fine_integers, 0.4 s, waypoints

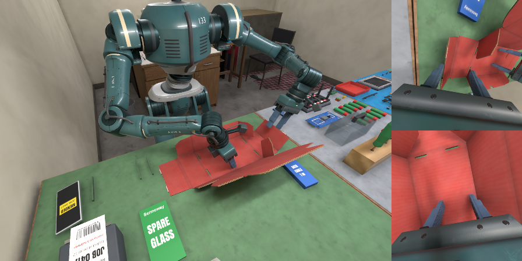R 446 13 820, -1 39 -92, 100 2 0, 60. L 420 247 881, 0 -43 -90, 0 -90 43, 60. Base. Camera 797 -278 1330, -70 32 -64, 42 91 -1
44594,1263,81951,-19815,-20203,-4022,5997,41955,24669,88089,26940,28,-69,5987,0,0,0

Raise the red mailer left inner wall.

44491,1276,80472,-19866,-20247,-3927,6021,42100,26414,85257,26168,6,-39,4887,3,-14,-4
